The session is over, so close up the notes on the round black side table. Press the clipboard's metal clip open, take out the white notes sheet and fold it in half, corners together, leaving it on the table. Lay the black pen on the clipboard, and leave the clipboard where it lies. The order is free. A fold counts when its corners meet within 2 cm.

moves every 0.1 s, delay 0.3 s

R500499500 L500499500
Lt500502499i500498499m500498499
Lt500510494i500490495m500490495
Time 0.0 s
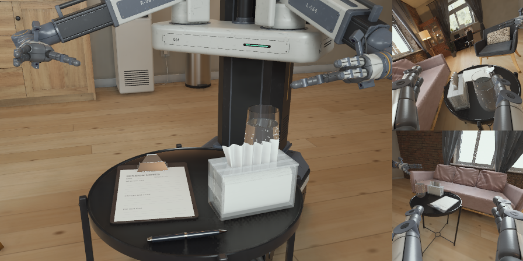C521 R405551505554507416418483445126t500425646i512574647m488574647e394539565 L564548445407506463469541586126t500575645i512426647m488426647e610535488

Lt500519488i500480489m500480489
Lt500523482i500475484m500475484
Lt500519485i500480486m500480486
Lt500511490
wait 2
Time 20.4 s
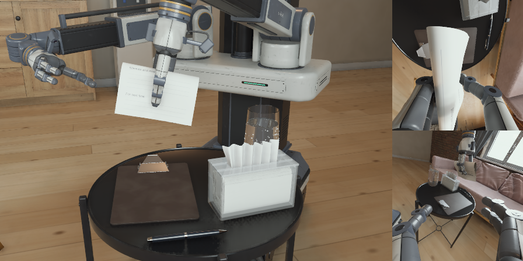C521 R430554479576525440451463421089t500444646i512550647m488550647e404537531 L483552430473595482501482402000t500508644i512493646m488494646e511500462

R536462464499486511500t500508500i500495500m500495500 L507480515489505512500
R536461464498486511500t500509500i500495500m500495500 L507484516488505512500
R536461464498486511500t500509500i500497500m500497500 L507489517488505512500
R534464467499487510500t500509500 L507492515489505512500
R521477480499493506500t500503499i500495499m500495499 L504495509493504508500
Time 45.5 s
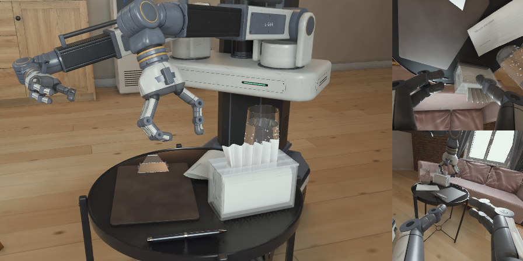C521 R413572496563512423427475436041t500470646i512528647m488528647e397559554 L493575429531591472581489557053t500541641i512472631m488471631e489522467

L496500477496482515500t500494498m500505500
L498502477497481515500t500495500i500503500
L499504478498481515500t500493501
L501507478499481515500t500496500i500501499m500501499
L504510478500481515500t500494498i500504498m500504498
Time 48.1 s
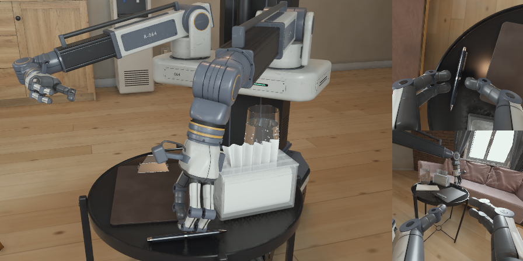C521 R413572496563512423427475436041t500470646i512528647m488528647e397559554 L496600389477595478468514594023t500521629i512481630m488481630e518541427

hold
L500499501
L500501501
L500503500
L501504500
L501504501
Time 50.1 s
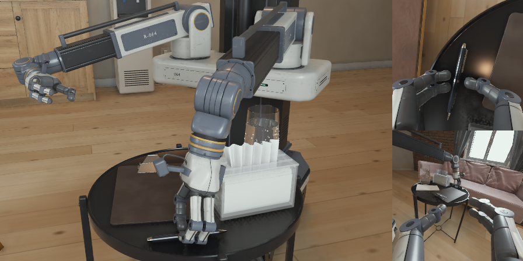C521 R413572496563512423427475436041t500470646i512528647m488528647e397559554 L496605389476595478468514594019t500518629i512482630m488482630e519545426

Lt500497500i500505500m500505500
Lt500497500i500505500m500505500
Lt500497500i500505500m500505500
Lt500501500i500499500m500505500
Lt500499499i500501499m500501499
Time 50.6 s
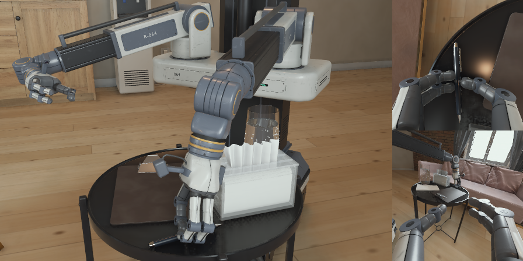C521 R413572496563512423427475436041t500470646i512528647m488528647e397559554 L496605389476595478468514594007t500513630i512489631m488490630e519545426

L500500501t500497497i500502498m500501498
Lm500500499
Lt500496498i500503499m500502499
Lt500497499
L501500500
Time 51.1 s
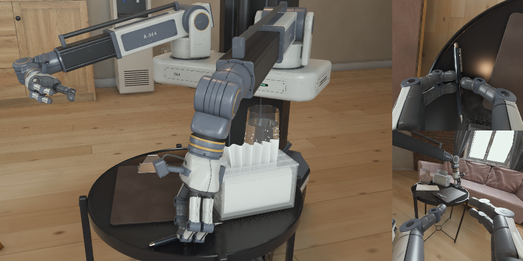C521 R413572496563512423427475436041t500470646i512528647m488528647e397559554 L496605389476595478468514594006t500513629i512490630m488491630e518545426

Li500504499
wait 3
L500499500
hold
hold
L501500500
hold
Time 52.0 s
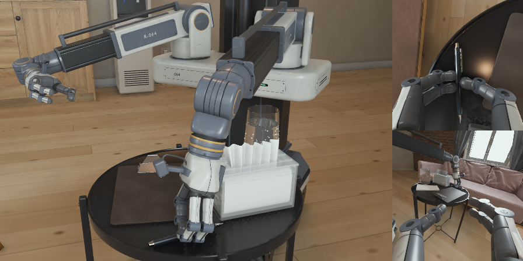C521 R413572496563512423427475436041t500470646i512528647m488528647e397559554 L496605389476595478468514594005t500513629i512490631m488491630e519545426

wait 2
L500496501
L500493501
L500490500
L501489500
L501486501
L501484501
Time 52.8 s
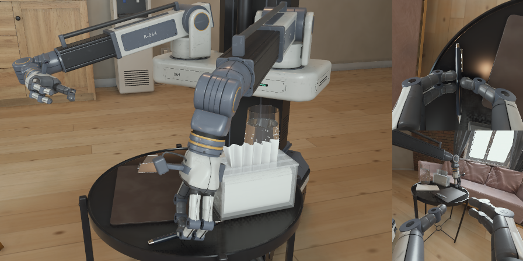C521 R413573496563512423427475436041t500470646i512528647m488528647e397559554 L496604389476595478468514594005t500513629i512491631m488491630e518544426

L500488500
hold
hold
hold
L489497508499500501500
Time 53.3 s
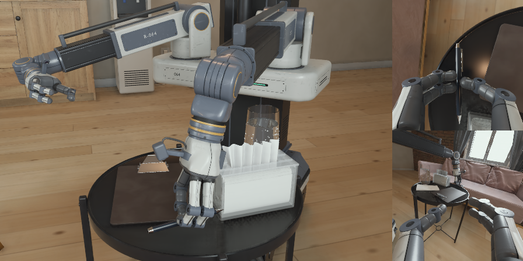C521 R413572496563512423427475436041t500470646i512528647m488528647e397559554 L496598389476595478468514594005t500513629i512491631m488491630e519539426

L477495515498500503500
L473494522499502503500
L476495527499504502500
L479497533499506501500
L483500537500508501500
L487503539501509501500
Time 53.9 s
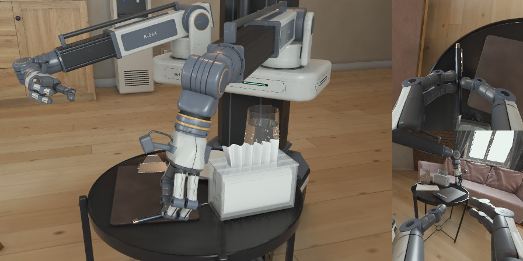C521 R413572496563512423427475436041t500470646i512528647m488528647e397559554 L487597396473594477469514594005t500513629i512491631m488491630e512538435

L492505537500509500500
L494507530500507500500
L496508522501505500500
L498509512501503500500
L500509505
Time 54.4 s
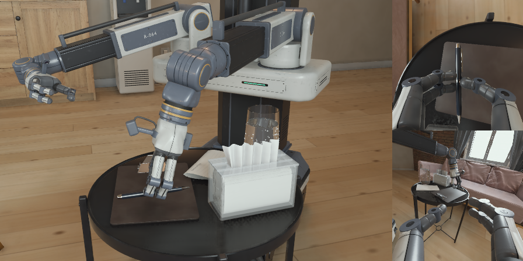C521 R413572496563512423427475436041t500470646i512528647m488528647e397559554 L479599416469593481483515597005t500513629i512491631m488491630e509540451

L500507501500501500500
L500504500
L501502500
hold
hold
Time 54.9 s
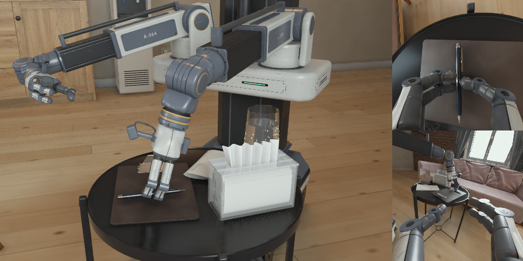C521 R413572496563512423427475436041t500470646i512528647m488528647e397559554 L478603421469593483487514598005t500513629i512491631m488491630e509544453

hold
Lt500498500i500502499m500501500
Lt500499500i500501500m500501500
Lt500502500i500498500m500498500
Lt500503500i500497500m500497500
Lt500505500i500495500m500495500
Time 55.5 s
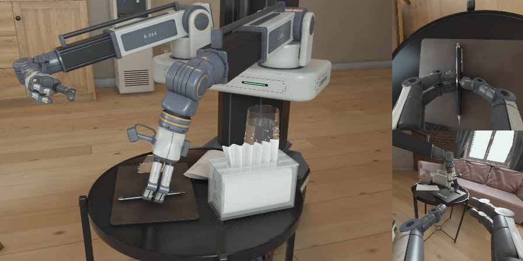C521 R413572496563512423427475436041t500470646i512528647m488528647e397559554 L478604420469593483487514598005t500513630i512491631m488491631e509544453

Lt500508500i500491500m500491500
Li500491500m500491500
Lm500493500
Lm500496500
Lt500502500
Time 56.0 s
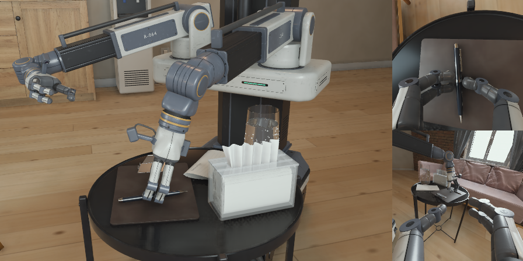C521 R413572496563512423427475436041t500470646i512528647m488528647e397559554 L478604420469593483487514598015t500518630i512486631m488486631e509544453

Lt500501500
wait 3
L500496501
L500490501
L500483500
L501479500
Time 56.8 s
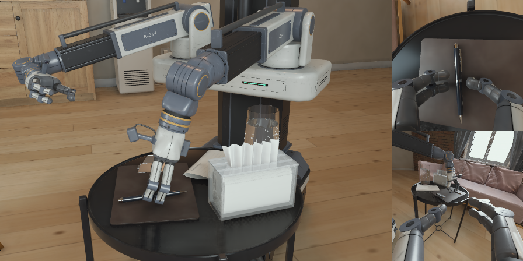C521 R413572496563512423427475436041t500470646i512528647m488528647e397559554 L478604421469593483487514598026t500523629i512479631m488479631e509544453

L501475503
L501469508
L502465514
L504462520
L504460524
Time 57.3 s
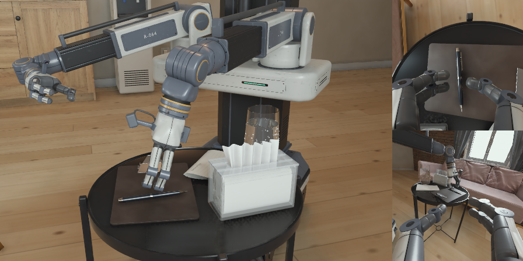C521 R413573496563512423427475436041t500470646i512528647m488528647e397559554 L478594421469593483487514598027t500523629i512479631m488479631e510534455

L504460527
L503469522
L502485510
L501496502
hold
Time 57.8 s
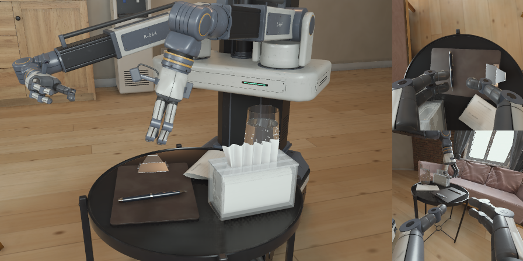C521 R413572496563512423427475436041t500470646i512528647m488528647e397559554 L480575432468593482487514598027t500523629i512479631m488479631e512520465

hold
hold
hold
hold
hold
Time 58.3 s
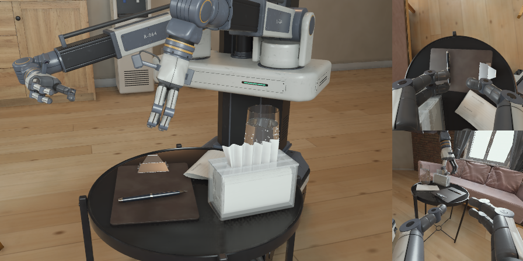C521 R413572496563512423427475436041t500470646i512528647m488528647e397559554 L480572435469593483488514598027t500523629i512479631m488479631e512518467

hold
hold
hold
hold
hold
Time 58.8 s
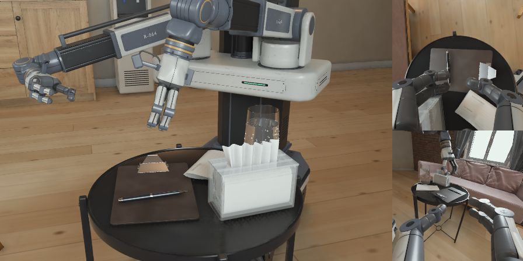C521 R413572496563512423427475436041t500470646i512528647m488528647e397559554 L480572435469593483488514598027t500523629i512479631m488479631e512518467

done
